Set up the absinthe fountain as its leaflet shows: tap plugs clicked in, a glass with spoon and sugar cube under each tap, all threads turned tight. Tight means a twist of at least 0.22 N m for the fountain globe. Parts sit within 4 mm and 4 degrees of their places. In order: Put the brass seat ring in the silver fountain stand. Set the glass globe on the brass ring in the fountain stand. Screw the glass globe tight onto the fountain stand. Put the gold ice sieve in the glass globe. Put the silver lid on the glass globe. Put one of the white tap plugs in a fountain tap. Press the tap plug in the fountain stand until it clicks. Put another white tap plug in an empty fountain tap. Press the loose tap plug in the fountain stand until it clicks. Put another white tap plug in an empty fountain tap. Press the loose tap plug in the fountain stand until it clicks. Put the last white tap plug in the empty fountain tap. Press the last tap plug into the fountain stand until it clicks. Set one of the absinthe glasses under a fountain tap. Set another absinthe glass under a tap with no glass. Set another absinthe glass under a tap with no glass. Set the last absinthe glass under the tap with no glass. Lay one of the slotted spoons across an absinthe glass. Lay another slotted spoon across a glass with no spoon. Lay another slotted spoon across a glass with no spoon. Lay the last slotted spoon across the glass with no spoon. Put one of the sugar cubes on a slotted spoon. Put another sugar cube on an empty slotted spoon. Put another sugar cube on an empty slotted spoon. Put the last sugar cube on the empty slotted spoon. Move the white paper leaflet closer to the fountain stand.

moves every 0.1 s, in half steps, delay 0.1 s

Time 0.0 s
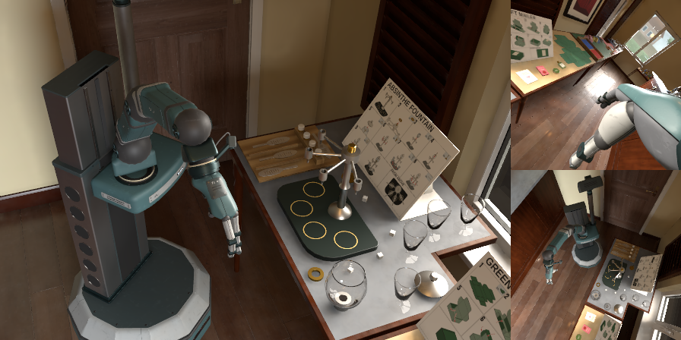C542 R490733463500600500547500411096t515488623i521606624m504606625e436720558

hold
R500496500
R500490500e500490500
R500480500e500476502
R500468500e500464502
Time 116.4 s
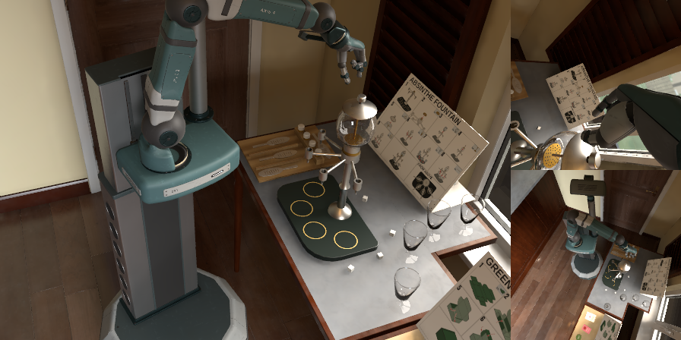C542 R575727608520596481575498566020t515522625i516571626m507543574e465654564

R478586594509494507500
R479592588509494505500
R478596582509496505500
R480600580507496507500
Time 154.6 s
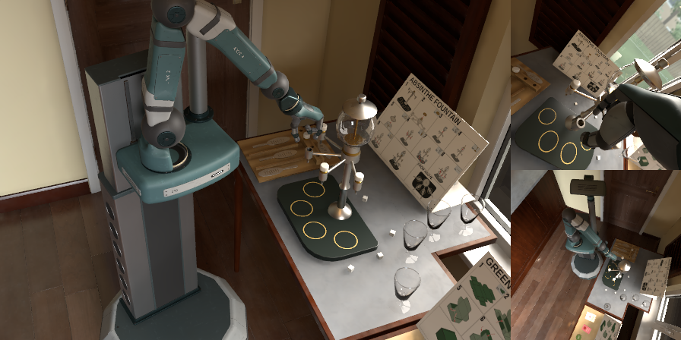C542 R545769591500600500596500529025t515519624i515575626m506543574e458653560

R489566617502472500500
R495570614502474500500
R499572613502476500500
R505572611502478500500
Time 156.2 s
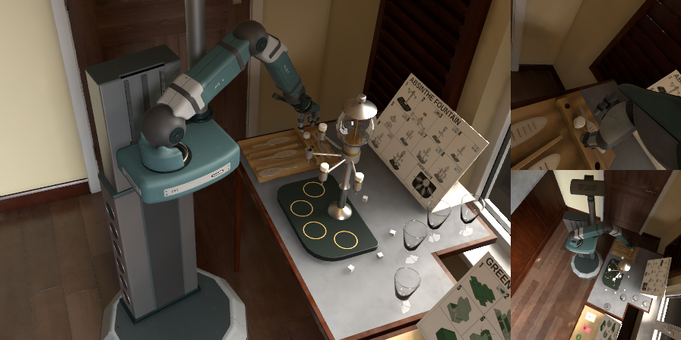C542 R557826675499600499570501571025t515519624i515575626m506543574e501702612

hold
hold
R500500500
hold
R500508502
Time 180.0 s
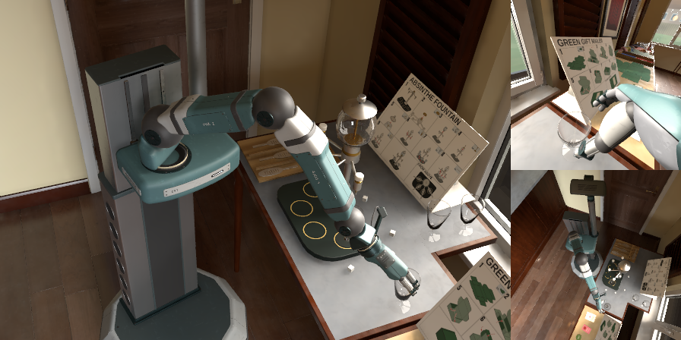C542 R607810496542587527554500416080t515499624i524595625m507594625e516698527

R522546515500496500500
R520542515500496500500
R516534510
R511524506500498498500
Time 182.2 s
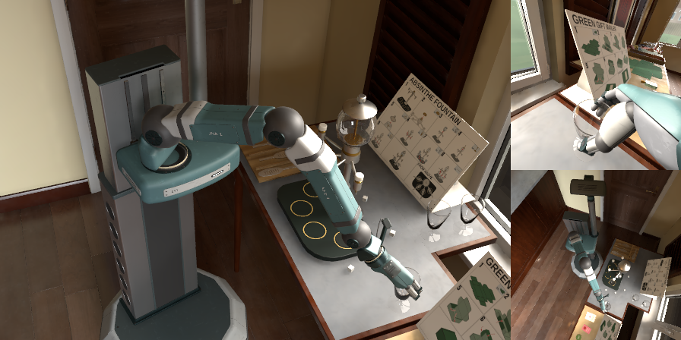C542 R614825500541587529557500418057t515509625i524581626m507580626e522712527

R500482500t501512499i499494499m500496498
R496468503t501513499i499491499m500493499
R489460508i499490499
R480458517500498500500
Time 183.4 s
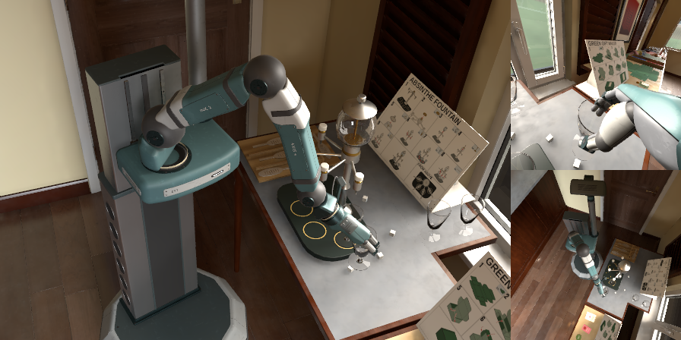C542 R582808526539586532564499424052t515512624i523579625m507579625e510684538

R407504593500486502500i500495500m499494499
R413510594500484502500
R429518592500482502500
R446522585502482502500
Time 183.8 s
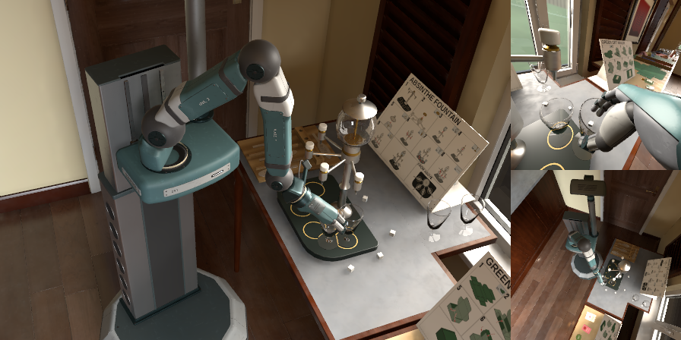C542 R563809545535587536572499431051t515513624i524578625m506579625e507678545

R467524576502484500500
R486522567502484500500
R501520561500484500500
R510516551500486500500
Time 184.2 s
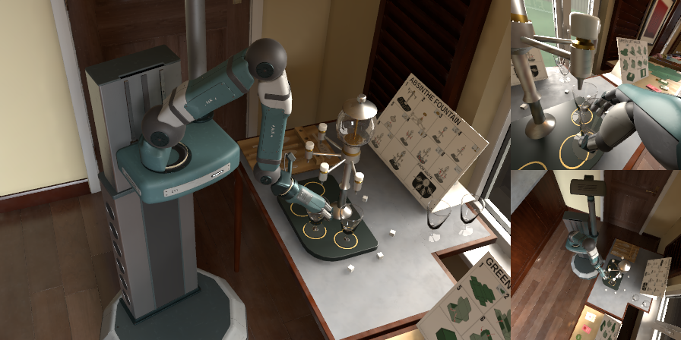C542 R556814560530587540580500440051t515513624i524578625m506579625e511682553

R509508531
R502502512
hold
hold
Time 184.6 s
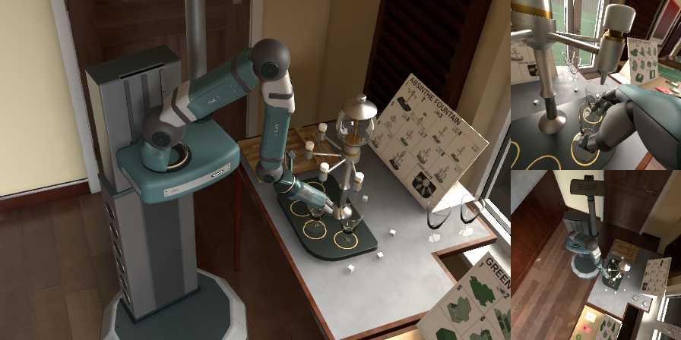C542 R557816565528587541583500444051t515513624i524578625m506579625e513684557

R503498504496494503500
R505498505490488503500
R505498505488486502500
R503500506490488501500
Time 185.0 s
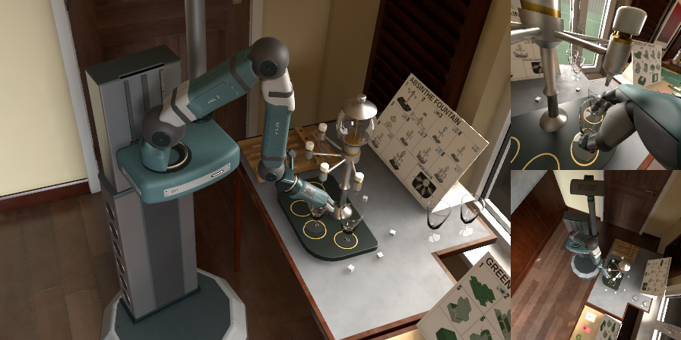C542 R558816566525589539586498449051t515513624i524578625m506579625e513683557

R501504504494492501500
R500510502
R500514500
R500516500
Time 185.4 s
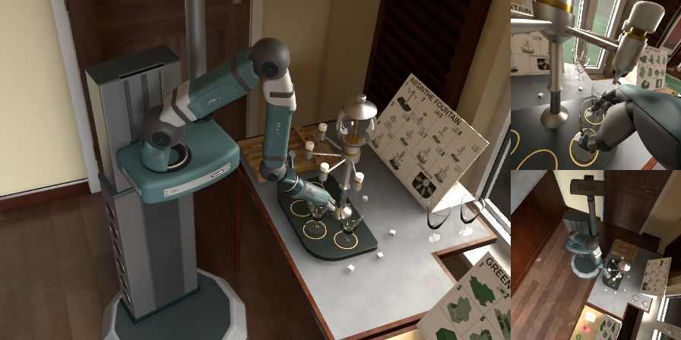C542 R558818567523590536588497453051t515513624i524578625m506579625e513684558

R500514498
R500510498
R500508500
R498506500
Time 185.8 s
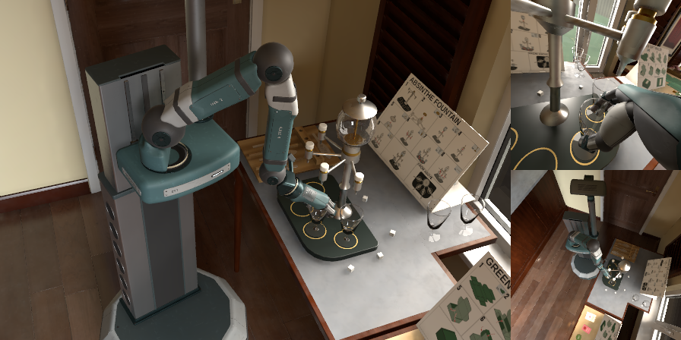C542 R558821566523590536588497453051t515513624i524578625m506579625e516687558

hold
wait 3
R500500500t501506500i500497500m500497500
Rt499500500i500499500m500499500
Rt500498500i500502500m500502500
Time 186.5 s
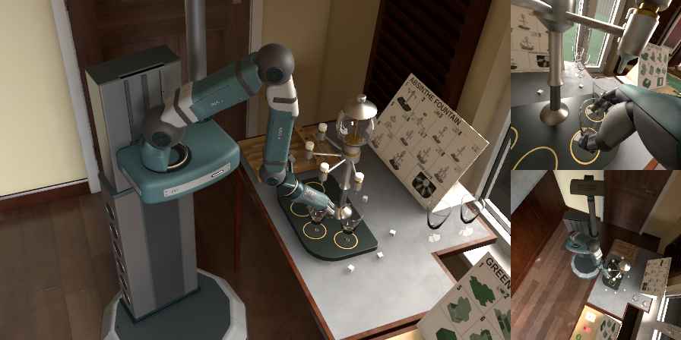C542 R558821566523590536588497453052t515512624i524579625m506579626e516688558

Rt500496500i500504500m500504500
Rt500490500i500512500m500512500
Rt501486500i500517500m500513500
Rt501491500i500511500
Rt501497500i500504500
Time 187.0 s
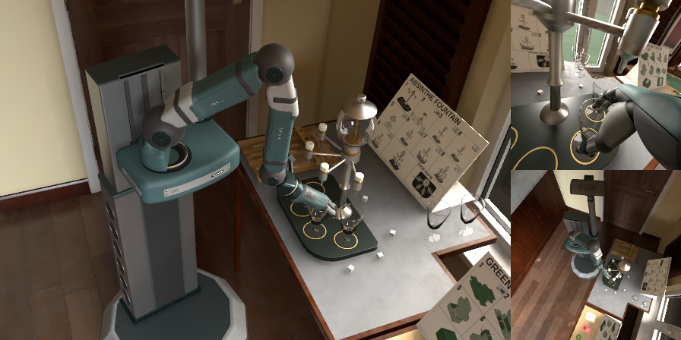C542 R558821567523590536588497453073t514502625i524590626m506590626e516688558

R497492494i500499500
R492476487500502500500
R485460480500506500500
R482444474500508500500
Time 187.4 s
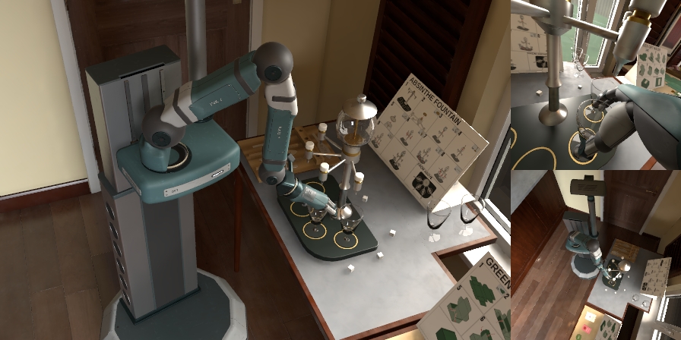C542 R558819565523590536588497452080t515499625i524594625m506594626e514686557

R484442472500508500500
R486452474500508500500
R496464470502508500500
R507474465502512500500
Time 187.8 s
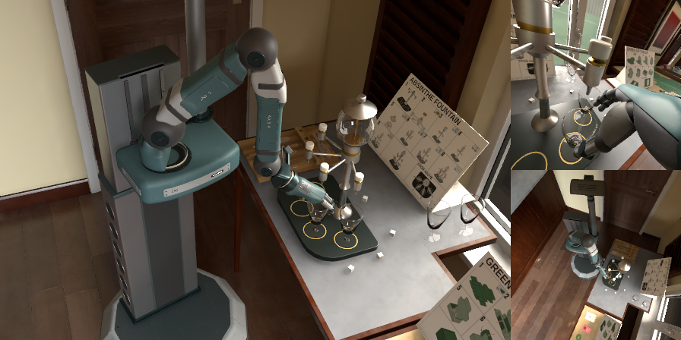C542 R554808560525590535585497447080t515499625i524594625m506594626e505675554

R520482457504514497500
R532490447503518495500
R547500434505522495500
R563510422507524495500
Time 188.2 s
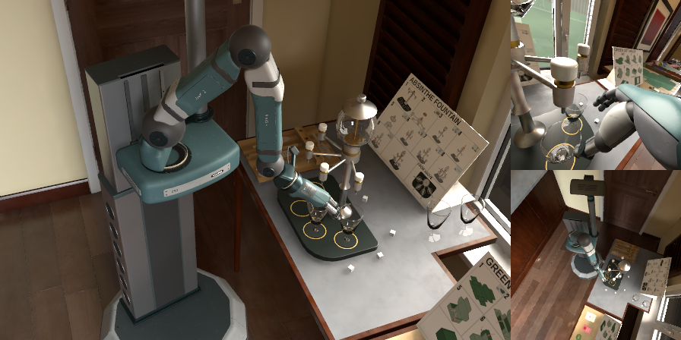C542 R559803550531589534579497438080t515499625i524594625m506594626e501673550

R574516412509526493500
R577518407509526491500
R577520405509526491500
R577520405508524489500
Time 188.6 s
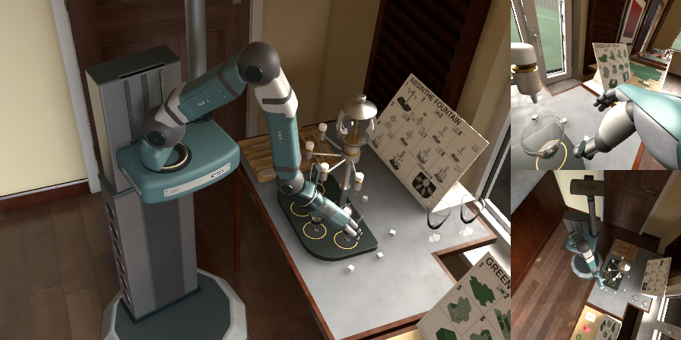C542 R575806533541585534566498425080t515499625i524594625m506594626e507680542

R573518408508522489500
R566518415507520491500
R554514431507516493500
R540510445505512493500
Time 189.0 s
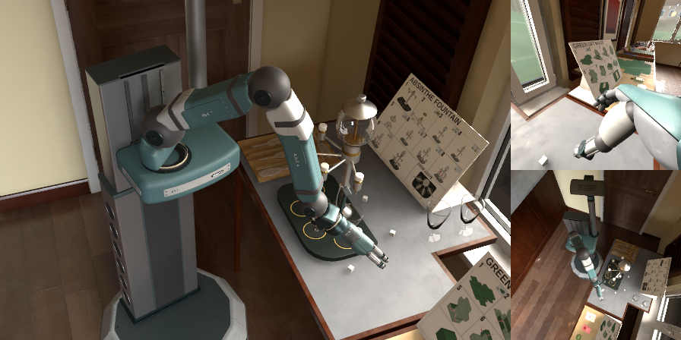C542 R592810515552579532552500415080t515499625i524594625m506594626e513690533

R525506464501508494500
R511502482
R501502494
R498500498500500500500
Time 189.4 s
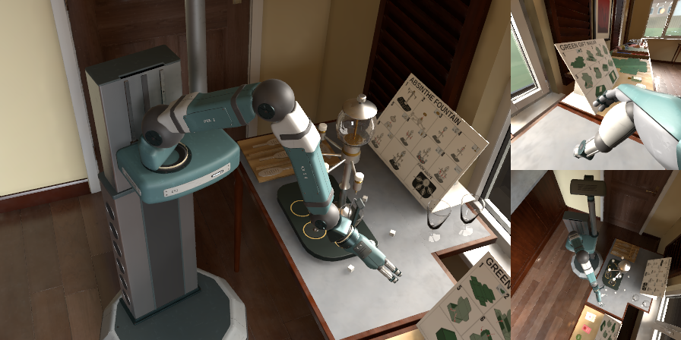C542 R598812507557577530547500412080t515499625i524594625m506594626e515695530

hold
hold
B502500504
B510500514
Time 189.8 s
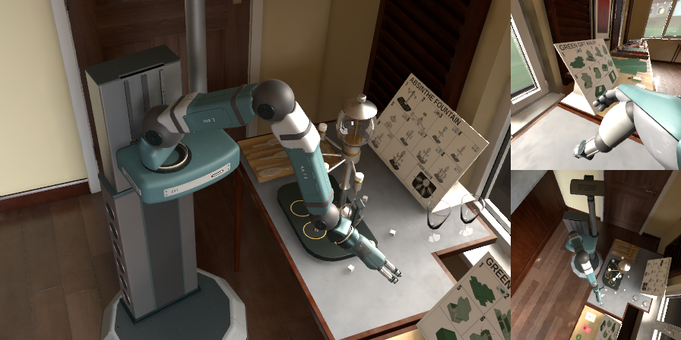C542 R598812507557577530547500412080t515499625i524594625m506594626e515695530

B520501529
R504502499 B530501543
B538502553
B545502562
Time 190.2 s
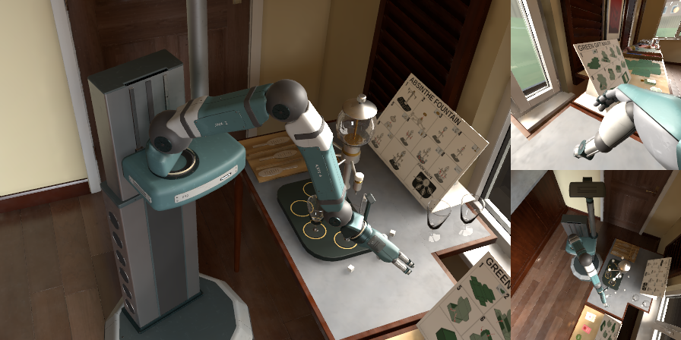C542 R610811516554576536556500417080t515499625i524594625m506594626e523695530

B548503568
B550503572
R501500504 B549503570
R500500502 B545503564
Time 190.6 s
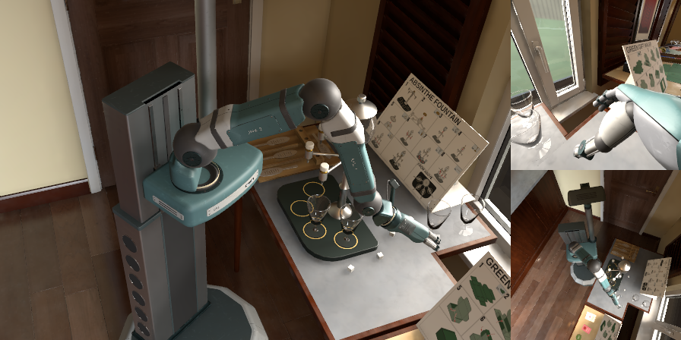C542 R631812537545577546572500430080t515499625i524594625m506594626e543695533

B539502556
B532502544
R498498498 B523501532
B512501516
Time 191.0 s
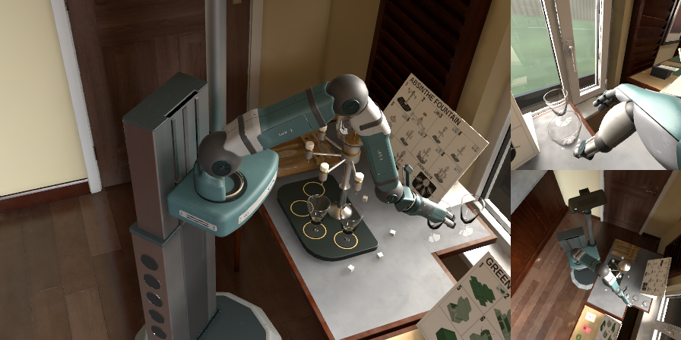C542 R644812556536577553582500443080t515499625i524594625m506594626e559695538

R497498496
R498498498
hold
hold
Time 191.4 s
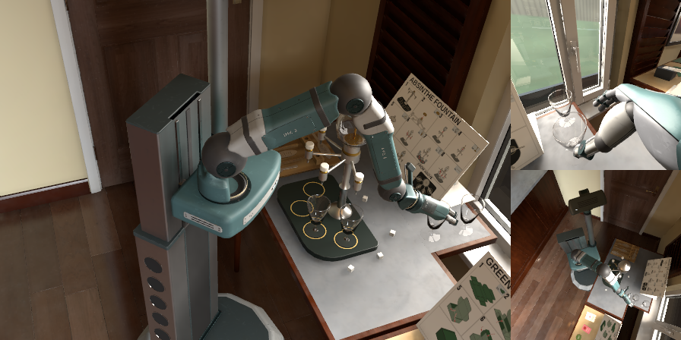C542 R645812557536577553583500444080t515499625i524594625m506594626e561695538

hold
hold
R503506508t500498500i500502500m500502500
R506516515500498500500
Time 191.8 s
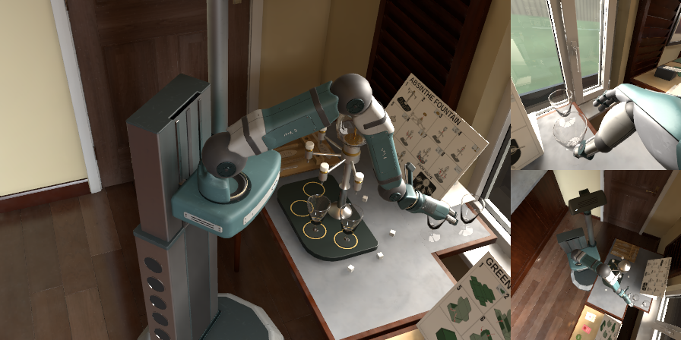C542 R645812557536577553583500444080t515499625i524594625m506594626e561695539

R512530526500496500500
R517538532500494500500
R519536530
R513530522500496500500
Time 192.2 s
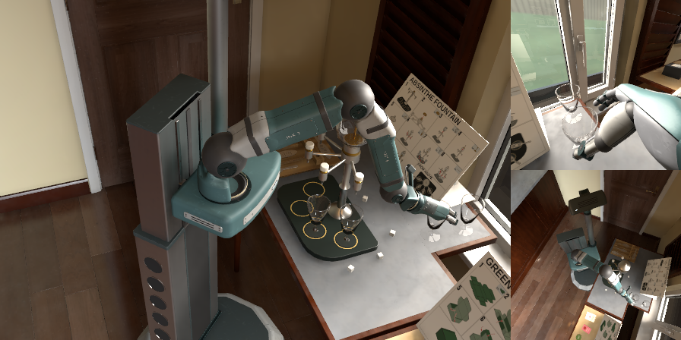C542 R648819564534577555585500447084t515497625i524596625m506596626e564701541

R508522515
R507518509
R507512507500498500500
R503510506
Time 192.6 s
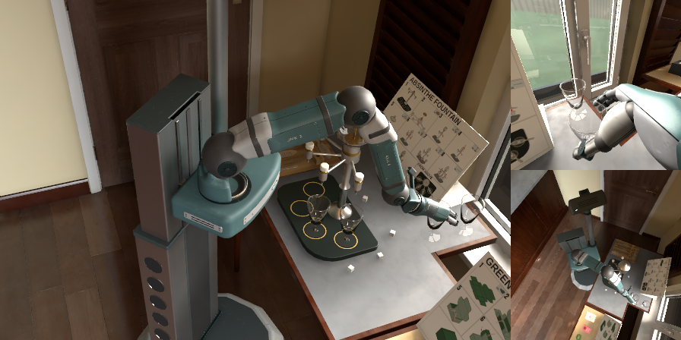C542 R650823567533577555586500448084t515497625i524596625m506596626e566707543

R503506506
R503504504
hold
hold
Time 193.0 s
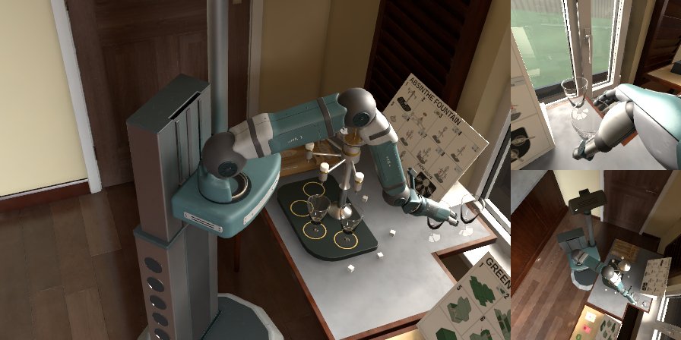C542 R651825568532577555586500449084t515497625i524596625m506596626e567709544

R500500500
hold
Rt500505500i500494500m500495500
Rt500511500i500488500m500489500
Rt500511500i500488500m500488500
Rt500510500i500489500m500488500
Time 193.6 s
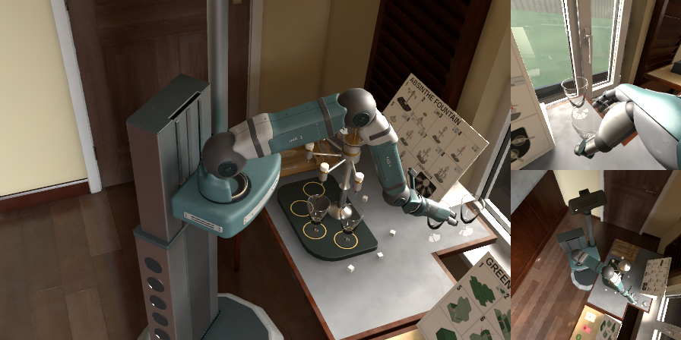C542 R651825568533577555586500449069t515504625i524587625m506589626e567709544

R498500502t500510500i500488500m500488500
Rt500510500i500501500m500489500
Rt500502500i500499500m500500499
Rt501508499i499497499m500500498
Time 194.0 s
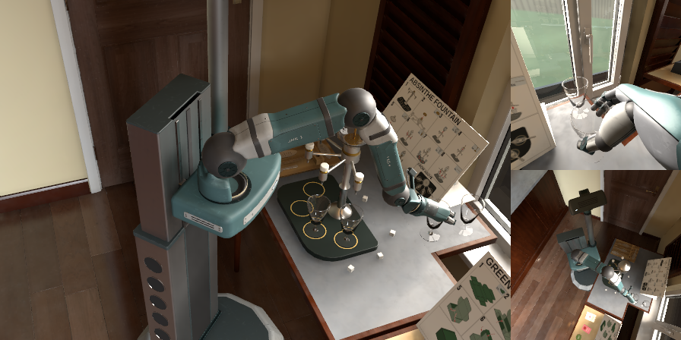C542 R651825568532577555586500449056t515510625i524582626m506579626e567709544

R500496500t501511499i499493499m500496498
R500478500
R498456502496496501500t501513499i499491500m500492499
R492430511485486506500
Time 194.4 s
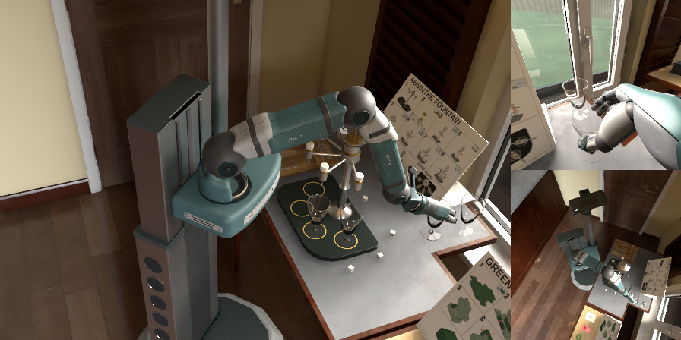C542 R651822568532577555586500449055t515511624i524582625m506580625e566707544

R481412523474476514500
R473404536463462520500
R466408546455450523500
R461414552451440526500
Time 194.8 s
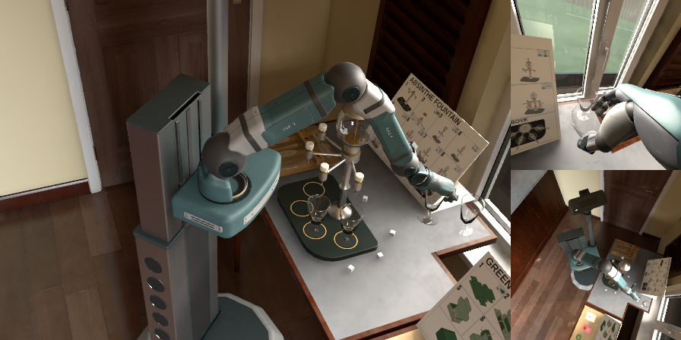C542 R646804573512590541595501470054t515511624i524580626m506579625e558692545

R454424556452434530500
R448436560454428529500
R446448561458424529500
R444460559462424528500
